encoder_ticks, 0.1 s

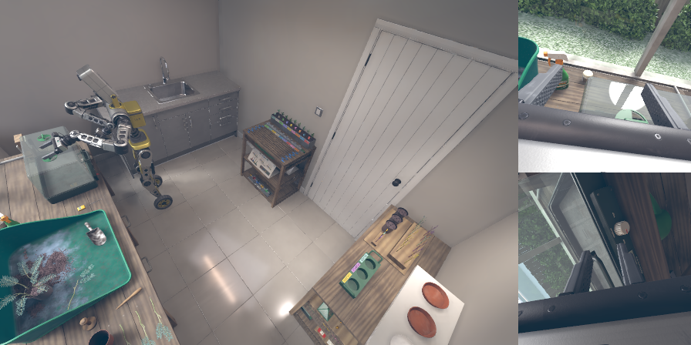R joints 99 -13 -115 132 56 -110 68, 287 3 162, 76 -9 -64, -63 14 -77, 35. L joints 118 78 -104 124 36 -54 -111, 536 333 412, 97 7 -25, 7 -100 0, 110. Torso joints 485. Base. Camera 87 1909 1475, -46 -51 -73, -81 57 11
3174,1895,740,3555,2687,797,2827,35,3389,2939,860,3460,2454,1432,790,110,485,0,0,2048

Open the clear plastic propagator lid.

3174,1894,740,3556,2688,795,2829,35,3390,2940,860,3461,2454,1431,790,110,485,26,1,2122
